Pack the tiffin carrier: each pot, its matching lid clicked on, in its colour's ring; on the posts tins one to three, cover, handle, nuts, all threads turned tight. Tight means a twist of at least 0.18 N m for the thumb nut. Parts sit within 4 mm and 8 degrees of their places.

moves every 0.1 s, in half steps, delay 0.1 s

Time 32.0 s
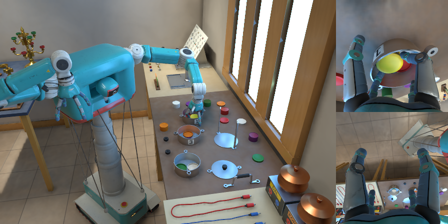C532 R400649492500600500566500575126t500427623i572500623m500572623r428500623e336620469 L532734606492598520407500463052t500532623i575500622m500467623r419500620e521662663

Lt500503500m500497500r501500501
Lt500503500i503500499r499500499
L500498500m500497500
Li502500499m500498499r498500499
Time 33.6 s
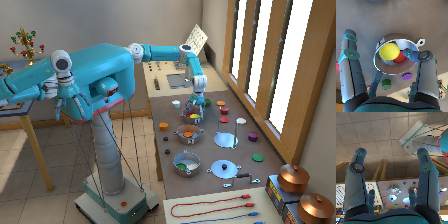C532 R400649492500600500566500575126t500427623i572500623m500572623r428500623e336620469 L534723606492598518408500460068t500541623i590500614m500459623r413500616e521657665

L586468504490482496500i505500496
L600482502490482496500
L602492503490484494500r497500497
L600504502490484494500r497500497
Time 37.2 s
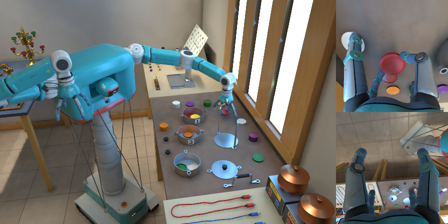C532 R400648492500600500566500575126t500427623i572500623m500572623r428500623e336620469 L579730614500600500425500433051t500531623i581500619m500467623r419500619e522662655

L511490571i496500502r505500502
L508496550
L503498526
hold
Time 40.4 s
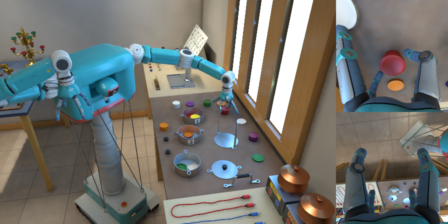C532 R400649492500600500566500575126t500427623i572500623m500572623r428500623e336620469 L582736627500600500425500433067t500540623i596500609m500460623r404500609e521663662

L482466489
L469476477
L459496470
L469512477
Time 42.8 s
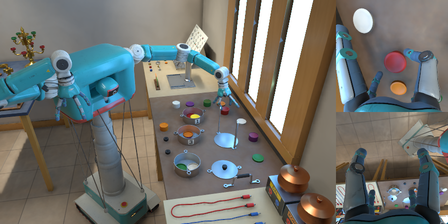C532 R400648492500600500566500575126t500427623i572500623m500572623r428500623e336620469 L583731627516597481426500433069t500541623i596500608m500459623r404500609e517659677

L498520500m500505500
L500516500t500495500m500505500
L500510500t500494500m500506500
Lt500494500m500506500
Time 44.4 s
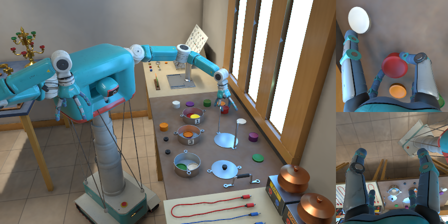C532 R400649492500600500566500575126t500427623i572500623m500572623r428500623e336620469 L582732627516597481425500434048t500530623i586500617m500469623r416500618e517661677

L438434491500512500500i494500503r506500503
L420442488500516500500
L412456488500518500500i495500503r504500502
L407470486500518500500
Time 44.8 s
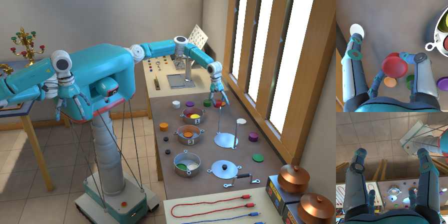C532 R400648492500600500566500575126t500427623i572500623m500572623r428500623e336620469 L570721625515597480420500440048t500530623i580500620m500469623r422500621e513650686

L403482484500516500500
L399492483500516502500
L399498483500516502500
L405502486500516500500
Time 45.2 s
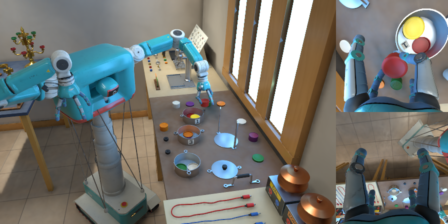C532 R400649492500600500566500575126t500427623i572500623m500572623r428500623e336620469 L547717621512597478412500452048t500530623i576500622m500469623r424500622e508642693

L409506486500514500500
L428512489500512502500
L454516492500510502500
L476512497500506500500
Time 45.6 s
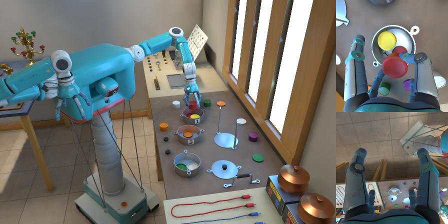C532 R400648492500600500566500575126t500427623i572500623m500572623r428500623e336620469 L529719618509597477408500461048t500530623i576500622m500469623r424500622e506639695

hold
hold
hold
hold
hold
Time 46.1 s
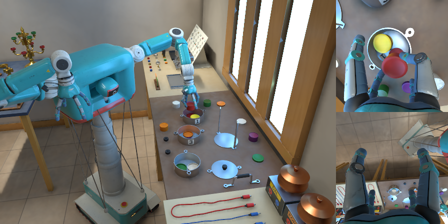C532 R400648492500600500566500575126t500427623i572500623m500572623r428500623e336620469 L527721618509597477407500463048t500530623i576500622m500469623r424500622e506640695

hold
L500496500
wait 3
L502512500504502502500
L504526500506502502500
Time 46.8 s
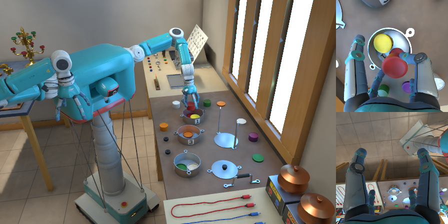C532 R400648492500600500566500575126t500427623i572500623m500572623r428500623e336620469 L528721617509597477407500463048t500530623i576500622m500469623r424500622e506640695

L504536500
L500540500502500500500
L498536500
L500528502
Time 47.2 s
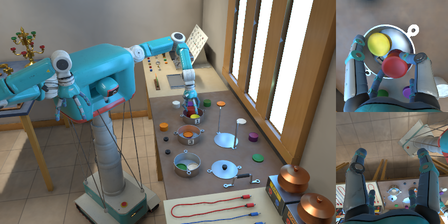C532 R400648492500600500566500575126t500427623i572500623m500572623r428500623e336620469 L528730617508598480407500464048t500530623i576500622m500469623r424500622e508647693

L500520502
L498516500t500489496i501500499m500516495
Lt500496499i501500500m500506499
Lt500501500i500500501m500499500
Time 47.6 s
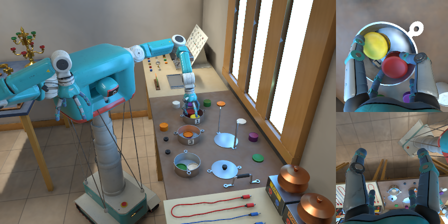C532 R400648492500600500566500575126t500427623i572500623m500572623r428500623e336620469 L528734617508598480407500464048t500530623i576500622m500469623r424500622e509651692

Lt500502500i499500500m500498500
Lt500503500m500497500
Lt500504500i500500499m500497500
Lt500505500i511500494m500495500r490500495
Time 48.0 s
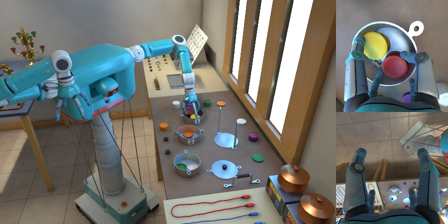C532 R400648492500600500566500575126t500427623i572500623m500572623r428500623e336620469 L528734617508598480407500464054t500533623i575500622m500466623r424500622e509651692

Li512500494r488500493
L500498502i511500493m500495500r489500493
Li509500494m500496499r490500493
Lm500496499r490500493
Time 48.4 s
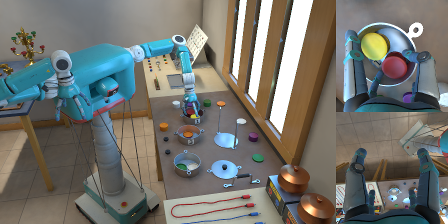C532 R400649492500600500566500575126t500427623i572500623m500572623r428500623e336620469 L528734617508598480407500464062t500538623i587500616m500463623r413500616e509651692

Li506500495r492500494
Li503500497
Li503500497r498500498
Li504500497
Li504500497m500496501
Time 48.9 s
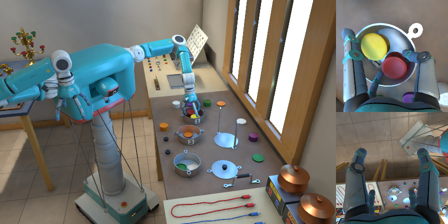C532 R400649492500600500566500575126t500427623i572500623m500572623r428500623e336620469 L528734617508598480407500464062t500537623i590500614m500462622r404500609e509651692

Lr498500498
L500494502i503500497r497500497
L500482502i503500497
L500468500i503500497
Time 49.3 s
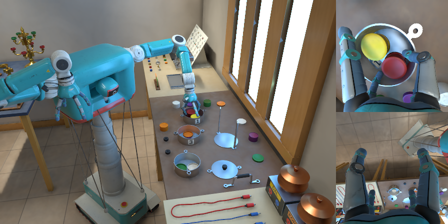C532 R400649492500600500566500575126t500427623i572500623m500572623r428500623e336620469 L528734617508598480407500464063t500537623i593500611m500461623r406500611e509651692

L498460500m500501500r498500498
L500460502t500504500m500499500
L517466513502494502500
L537474526504486502500
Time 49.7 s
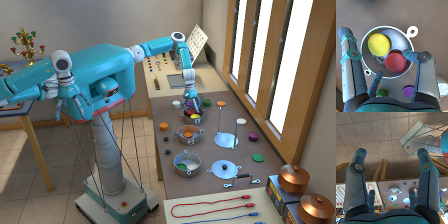C532 R400648492500600500566500575126t500427623i572500623m500572623r428500623e336620469 L528727618508598480407500464066t500539623i593500611m500460623r406500611e508646693

L558484541506480502500r498500498
L574492553508478504500
L581498560508478504500
L583502560508478504500r498500498e506504492
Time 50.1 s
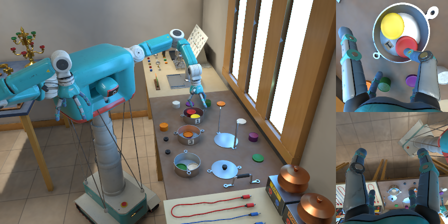C532 R400649492500600500566500575126t500427623i572500623m500572623r428500623e336620469 L540723626508599485413500451070t500541623i593500611m500459623r407500612e507642694

L582504558508478504500e508510490
L582506558508478504500r498500498e513518485
L582508558508478506500r496500496
L582510558508478506500
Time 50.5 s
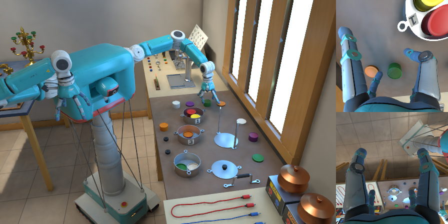C532 R400649492500600500566500575126t500427623i572500623m500572623r428500623e336620469 L556725637506599491421500439070t500542623i593500611m500459623r408500612e509644692

L580512558506478504500
L574516553506478504500
L556522541506482504500
L537524528506486504500
